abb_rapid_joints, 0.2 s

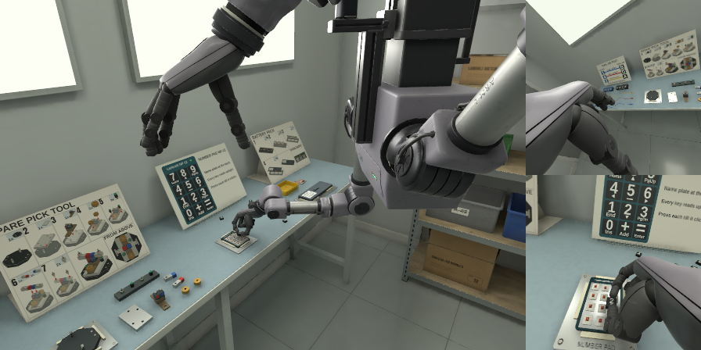R joints -9 13 100 -4 -52 68, 463 -360 31, 30 33 -89, 64 -77 -6, 4, tips 15 33 108, 22 59 110, 5 45 63, -12 42 56, -28 40 51. L joints 12 142 108 -45 52 -166, 411 317 631, 0 0 -100, -100 0 0, 96, tips 15 12 123, 26 -105 124, 5 -106 125, -16 -106 122, -40 -102 103. Torso joints 609. Base. Camera 306 742 759, 5 -92 -39, -100 -4 -3
T_ROB_R: MoveAbsJ [-9.4,12.5,100.0,-4.0,-52.0,67.5], vmax, fine, tool0;
T_ROB_R: g_MoveTo 3.8;
T_ROB_R: Set_thumb [15.2,32.9,108.5];
T_ROB_R: Set_index [21.9,58.7,109.7];
T_ROB_R: Set_middle [5.0,44.9,63.2];
T_ROB_R: Set_ring [-11.7,42.3,55.6];
T_ROB_R: Set_little [-27.6,39.8,51.5];
T_ROB_L: MoveAbsJ [12.4,142.1,108.3,-45.5,51.6,-165.7], vmax, fine, tool0;
T_ROB_L: g_MoveTo 96.0;
T_ROB_L: Set_thumb [15.0,12.0,123.1];
T_ROB_L: Set_index [25.9,-105.4,124.4];
T_ROB_L: Set_middle [5.0,-106.2,125.3];
T_ROB_L: Set_ring [-16.1,-106.4,121.7];
T_ROB_L: Set_little [-39.7,-102.0,103.2];
Set_torso [609.1];
Set_base [0.0,0.0,0.0];

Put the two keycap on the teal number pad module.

T_ROB_R: MoveAbsJ [-9.1,11.6,99.7,-5.0,-51.4,66.8], vmax, fine, tool0;
T_ROB_R: g_MoveTo 0.5;
T_ROB_R: Set_thumb [16.3,38.9,106.0];
T_ROB_R: Set_index [22.0,52.5,106.4];
T_ROB_R: Set_middle [5.0,44.9,63.1];
T_ROB_R: Set_ring [-11.5,42.0,56.2];
T_ROB_R: Set_little [-27.2,39.0,52.1];
T_ROB_L: MoveAbsJ [12.4,142.0,108.3,-45.5,51.6,-165.7], vmax, fine, tool0;
